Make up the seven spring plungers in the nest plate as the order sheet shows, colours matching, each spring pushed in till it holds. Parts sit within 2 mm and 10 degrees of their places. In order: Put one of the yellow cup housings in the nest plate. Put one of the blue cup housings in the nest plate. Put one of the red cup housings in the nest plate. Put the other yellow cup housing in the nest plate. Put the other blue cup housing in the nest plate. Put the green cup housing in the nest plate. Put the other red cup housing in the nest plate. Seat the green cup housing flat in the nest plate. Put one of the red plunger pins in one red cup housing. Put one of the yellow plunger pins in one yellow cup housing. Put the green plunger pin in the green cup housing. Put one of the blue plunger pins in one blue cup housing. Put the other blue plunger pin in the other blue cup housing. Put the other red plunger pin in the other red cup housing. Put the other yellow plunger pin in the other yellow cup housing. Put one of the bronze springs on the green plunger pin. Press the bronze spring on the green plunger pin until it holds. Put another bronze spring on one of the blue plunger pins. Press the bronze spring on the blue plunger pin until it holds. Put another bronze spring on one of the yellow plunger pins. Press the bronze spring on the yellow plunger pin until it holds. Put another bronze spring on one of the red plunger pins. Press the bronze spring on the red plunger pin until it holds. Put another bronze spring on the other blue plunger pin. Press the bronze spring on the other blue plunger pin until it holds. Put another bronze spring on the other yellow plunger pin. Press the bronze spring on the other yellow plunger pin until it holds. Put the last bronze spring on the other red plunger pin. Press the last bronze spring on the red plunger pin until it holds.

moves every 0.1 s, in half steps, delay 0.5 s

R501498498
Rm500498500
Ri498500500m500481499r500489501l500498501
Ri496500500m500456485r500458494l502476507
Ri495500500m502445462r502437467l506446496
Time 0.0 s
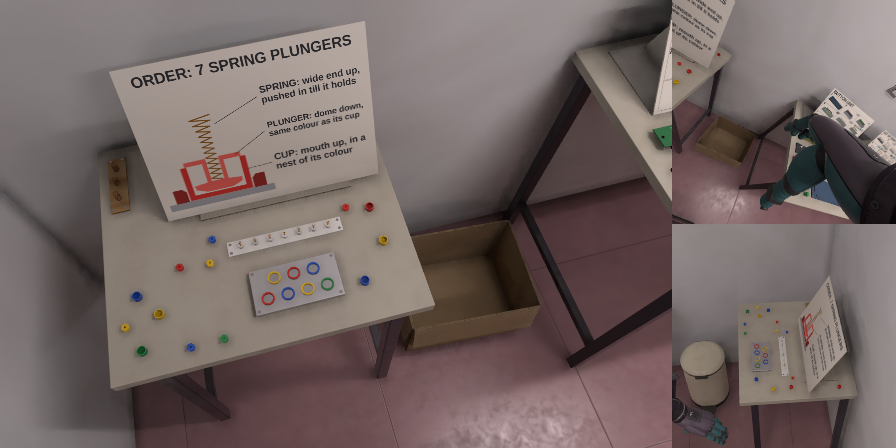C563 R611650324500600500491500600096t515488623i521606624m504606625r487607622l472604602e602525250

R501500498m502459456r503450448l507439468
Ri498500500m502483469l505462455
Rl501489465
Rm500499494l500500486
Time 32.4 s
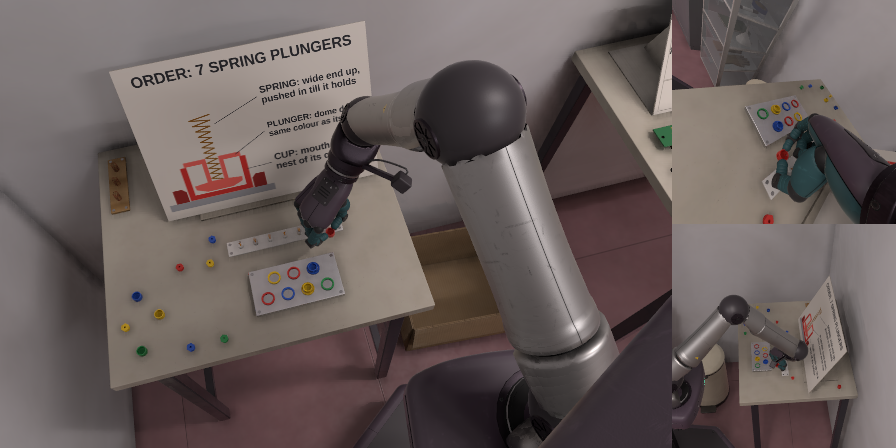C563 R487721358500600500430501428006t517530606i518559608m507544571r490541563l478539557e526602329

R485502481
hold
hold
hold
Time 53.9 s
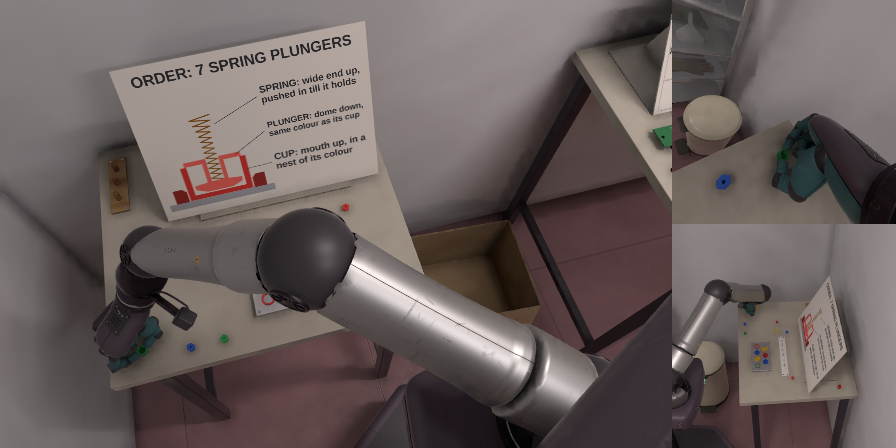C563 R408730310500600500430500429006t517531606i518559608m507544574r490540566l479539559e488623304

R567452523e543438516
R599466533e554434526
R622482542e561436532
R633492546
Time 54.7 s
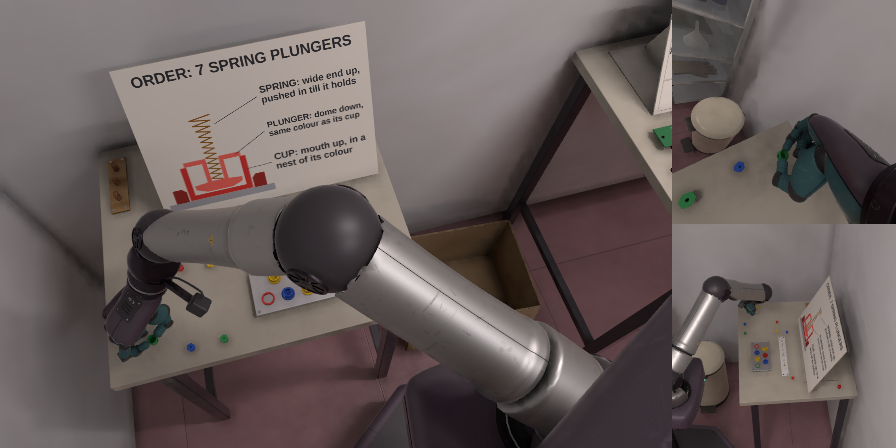C563 R417722313500600500430500429005t517532607i518559609m507544571r490540563l479539557e495613305

R643498547e565468531
R641498546e565472531
R639498546
R632500544
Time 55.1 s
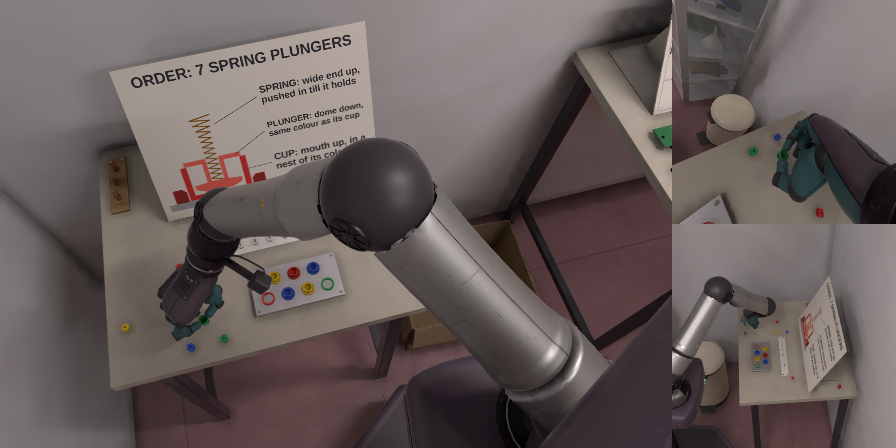C563 R439721321500600500430500429005t517532607i518559609m507544571r490540563l479539557e505603311

R617500539
R598500531
R574502525
R553502516
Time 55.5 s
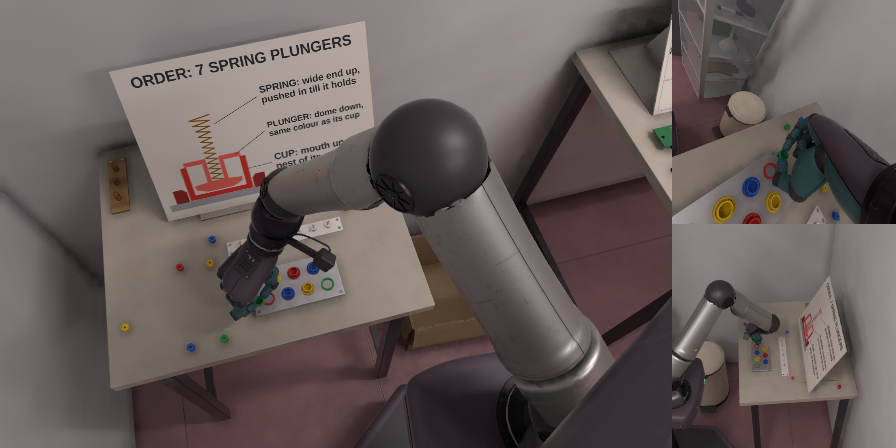C563 R461721329500600500430500429005t517532607i518559609m507544571r490540563l479539557e516598316

R531504509
R517502502i500497498r500501499l500501499
R508500500
hold
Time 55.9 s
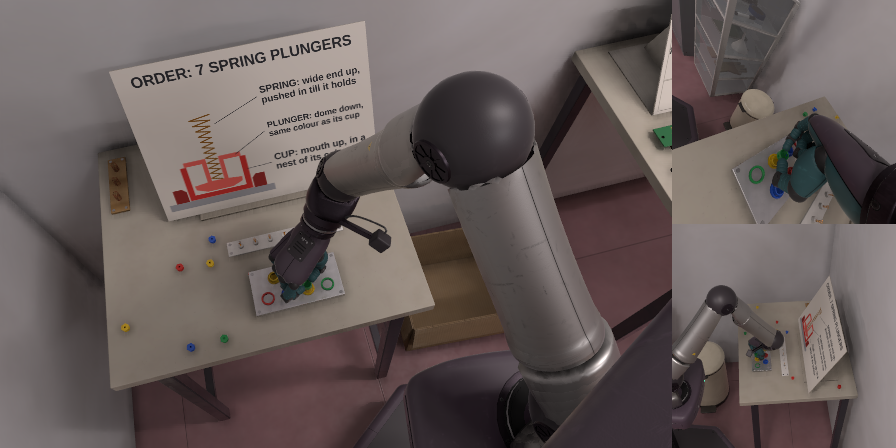C563 R481721335500600500430500429005t517532607i518559609m507544571r490540563l479539557e524595320

hold
hold
hold
hold
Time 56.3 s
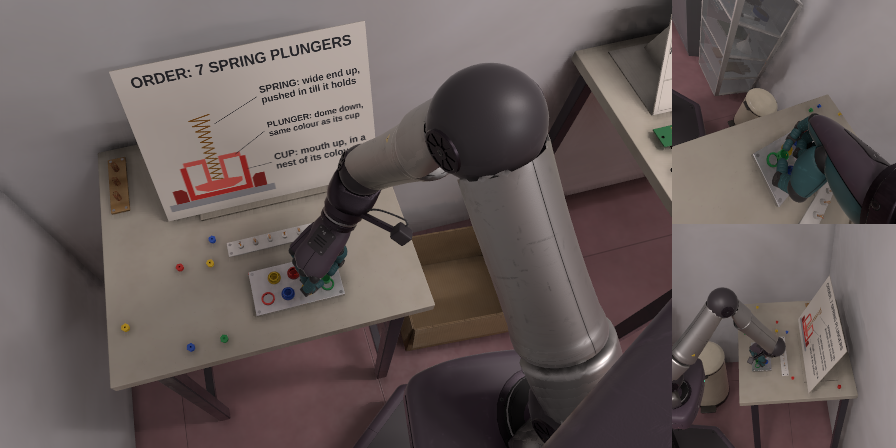C563 R487721338500600500430500429005t517532607i518559609m507544571r490540563l479539557e527594321

hold
R501506498
R502512500
R502520500
R500524500
R501522498500496500500
R501516498500492500500
R501510498500490500500
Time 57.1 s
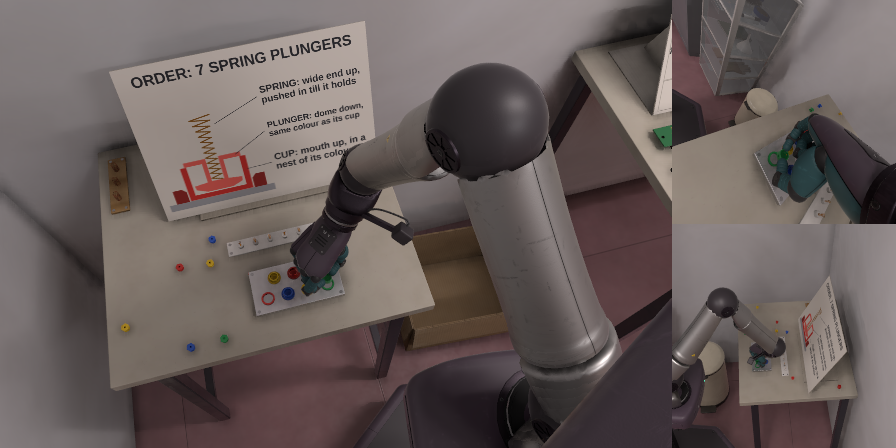C563 R488721338500600500430500429004t517532607i518559608m507544571r490541562l478540556e527594321

R502508500500490500500
R502506500500492500500
hold
R501500498
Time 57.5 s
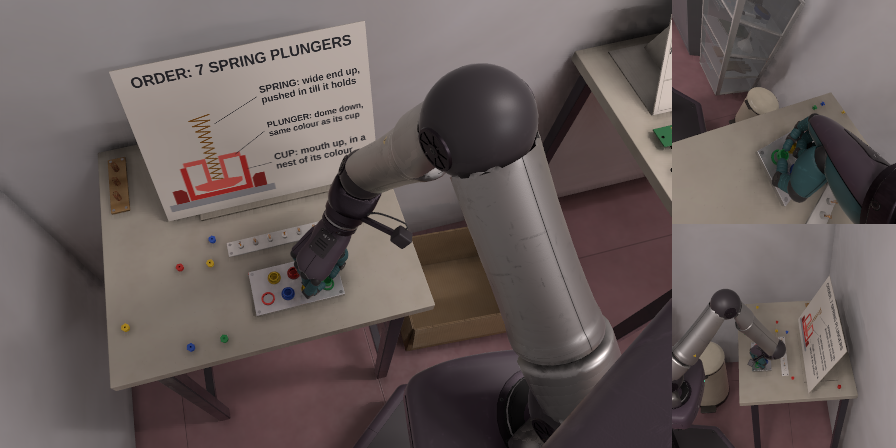C563 R488725338500600500430500428004t517532607i518559608m507544571r490541562l478540556e525597323

hold
hold
R502498500i500499500
R504496499t499500500i500500501
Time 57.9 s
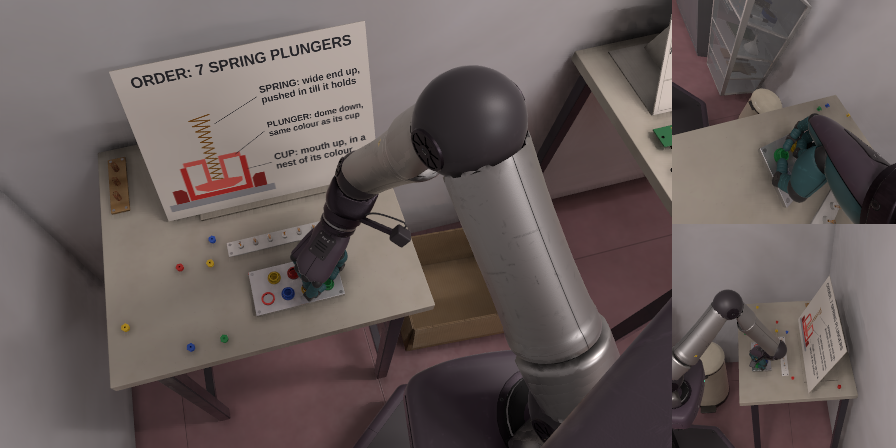C563 R488727338500600500434500425004t517532607i518559608m507544571r490541562l478540556e524599324

R507486502500502502500t500498500i500502500
R515476509500506502500t500495500i500504500
R533468525500512500500t500491501i499510499m500500501r500500501l500500501
R556468542500520500500t500493501m500500502r500500502
R579474561502526500500t500497500m500500503l500499502
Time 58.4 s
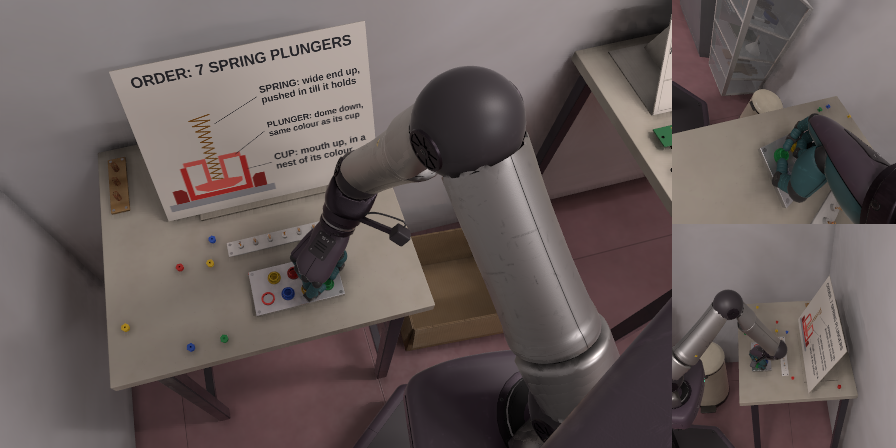C563 R488727338500600500435500424005t517532607i518559608m507544571r490541562l478540556e524599324

R597484575500528500500r500500502l501499502
R607490583500528500500t500501499
R612494588500528500500e554508536
R615496589500528500500i500499500r500499501l500500501e557512538
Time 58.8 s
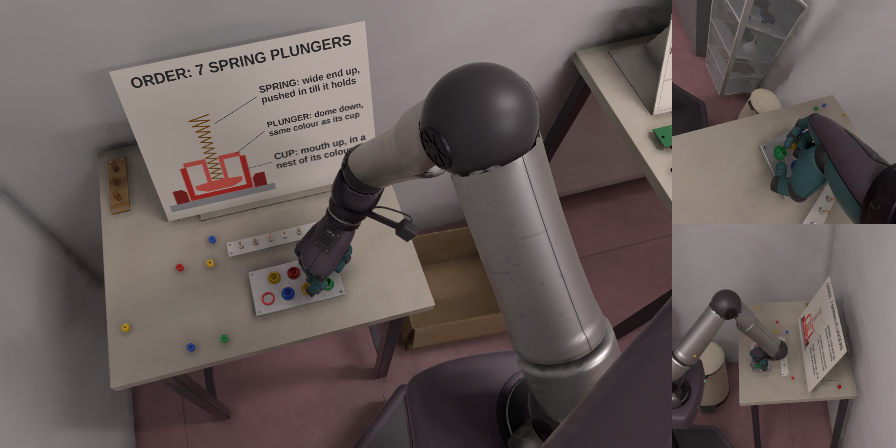C563 R490723340500600500432500427015t517525607i518567608m507544571r490541563l478540557e526597323

R615496589500530500500e555516538
R613498590500528500500e551520539
R607498593500528500500
R592498605502528500500
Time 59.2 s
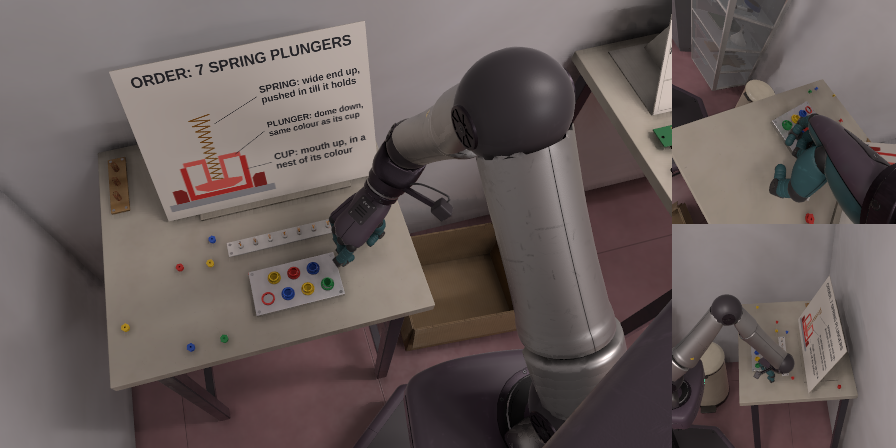C563 R505721352500600500422500438018t517524607i517570608m507544574r490541565l479539559e533595326

R572500618502528500500
R542504630502528500500
R513506635500530500500
R490508636500530500500
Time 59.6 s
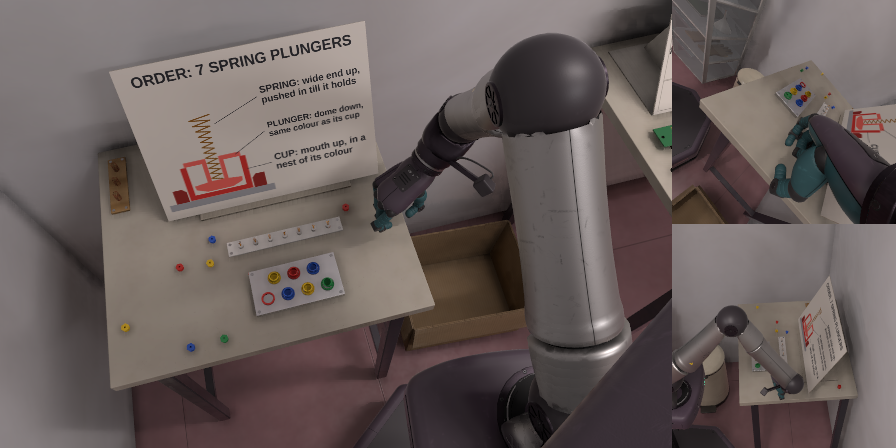C563 R523720367500600500413500451017t517524606i517569608m507544574r490540566l479539560e542597332

R476508638500528500500
R468508638502524500500
R464508639502518500500e503596553
R454508633
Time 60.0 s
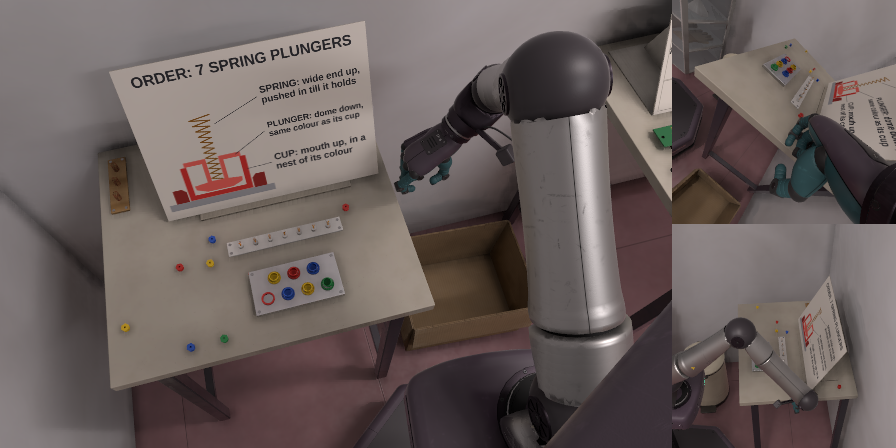C563 R534721386500600500406500466017t517524606i517569608m507544574r490540566l479539560e548604339

R440510624
R414514593502502501500
R389516560
R383516525
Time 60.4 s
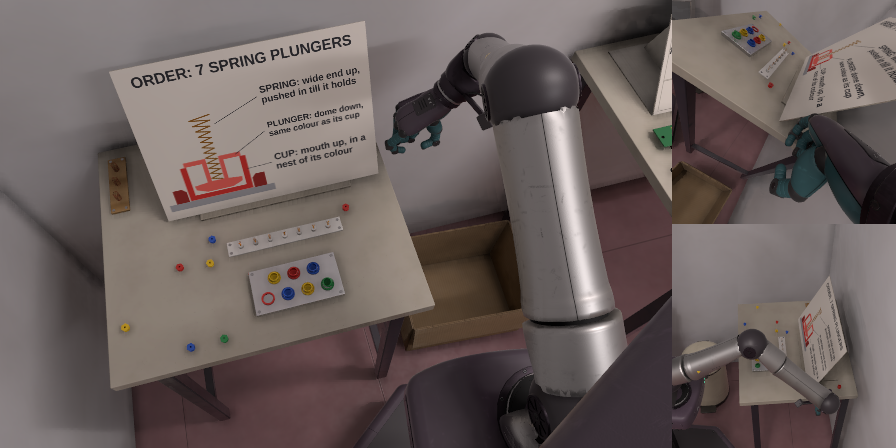C563 R530722409500600499402500480017t517524606i517569608m507544574r490540566l479539560e547616348

R389514502
R411510491
R436506489
R463502493
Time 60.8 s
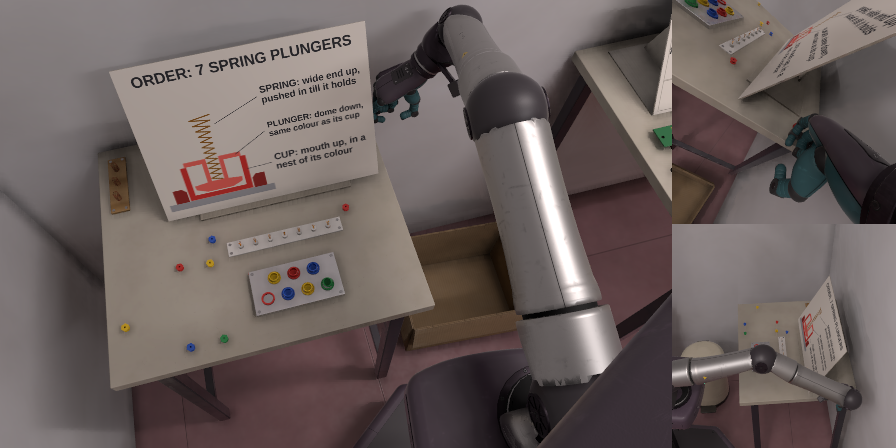C563 R520724428500600499401500483017t517524606i517569608m507544574r490540566l479539560e547634356

hold
hold
hold
hold
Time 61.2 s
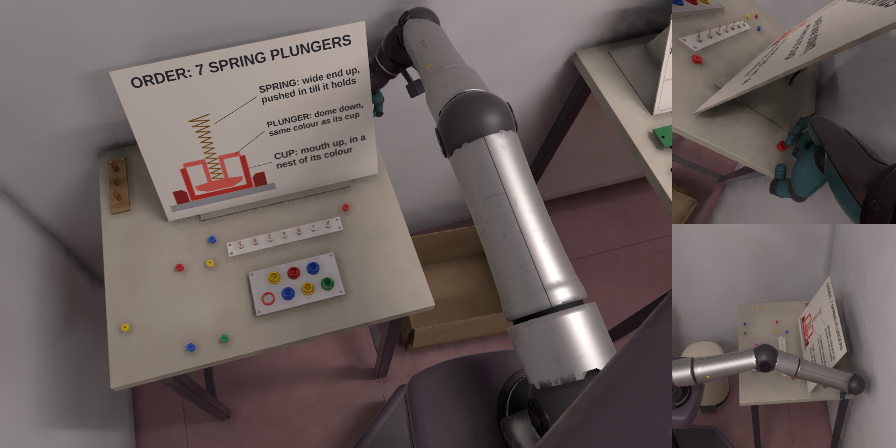C563 R503727429500600500401500483017t517524606i517569608m507544574r490540566l479539560e540643356

hold
hold
hold
hold
R503508497500494500500t500505500i500495500
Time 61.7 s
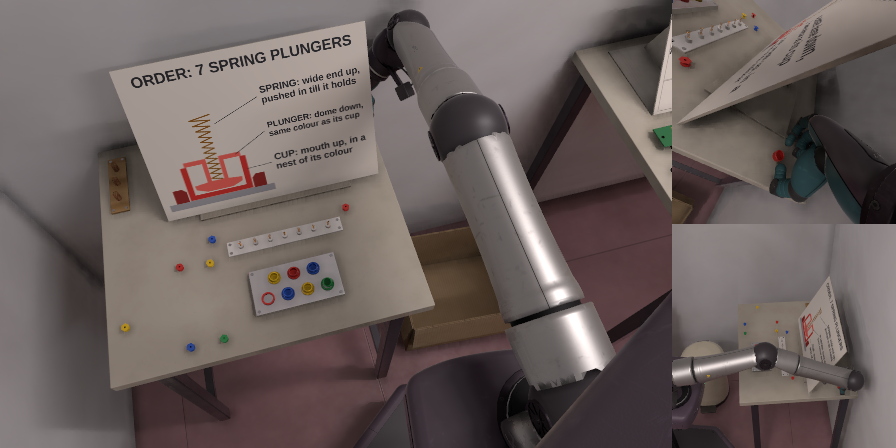C563 R500727429500600500401500483017t517524606i517569608m507544574r490540566l479539560e537643356

R503518495500490500500
R505518495500490500500i500495500
R503510495t500502500i500495500
Rt500502500i500495500
Ri501495500
Rt501503500i501495500
Rt501504500i501495500
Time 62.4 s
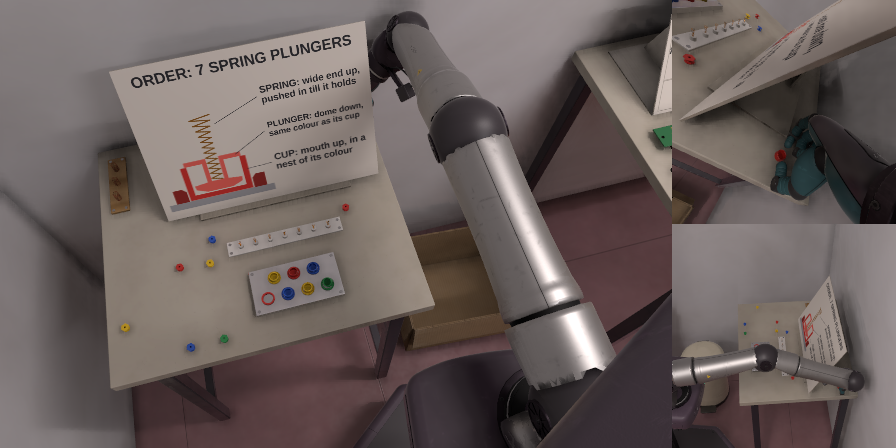C563 R500729429500600500402500480011t517528607i517565608m507544574r490540566l479539560e537645356

Rt500501499i500499499l500500499
Rm500500498r500500498l500500498
hold
Rm500500497r500501498l501500498
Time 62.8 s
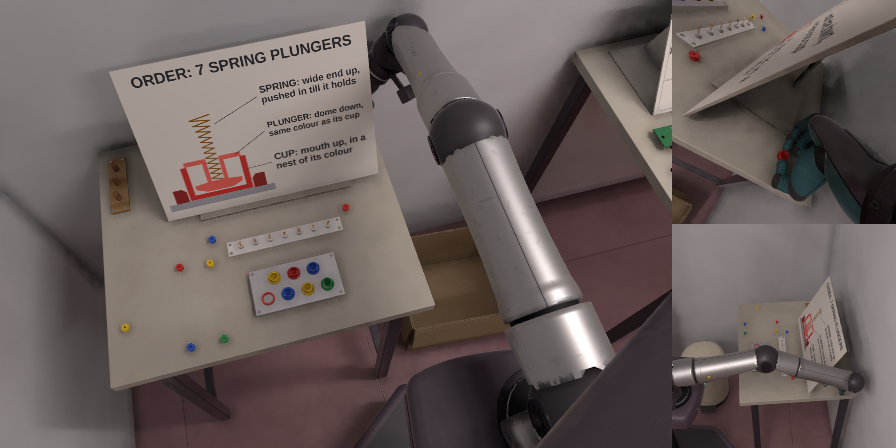C563 R500730428500600500402500478006t517530607i518560608m507544574r490540566l479539560e538647356

R508488500
R517480502
R541472506
R564472509
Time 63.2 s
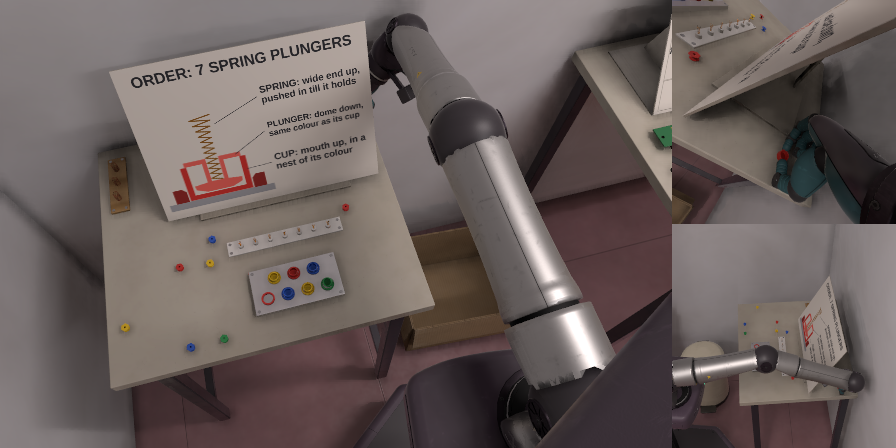C563 R500730428500600500402500478006t517531606i518559608m507544573r490540565l478539558e538647356

R593474508
R613478499e555470507
R618482467
R606484429
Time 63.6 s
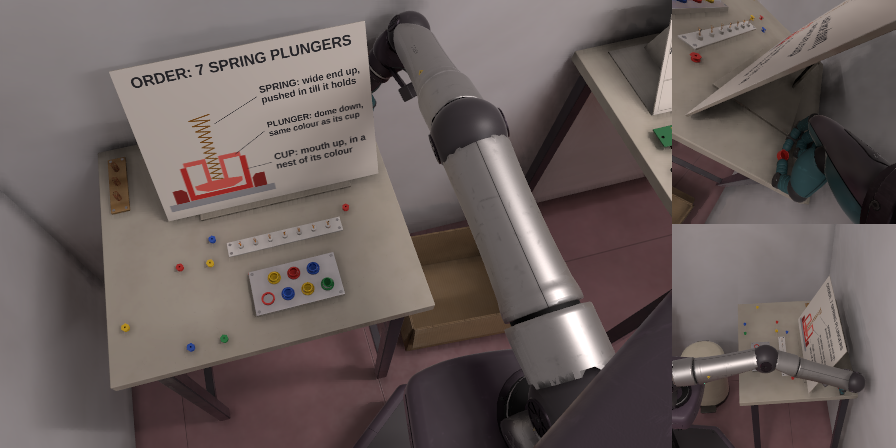C563 R501728429500600500402500478006t517531606i518559608m507544571r490541563l479539557e538646356

R582484391
R560486368
R545486357
R538488353e506392441
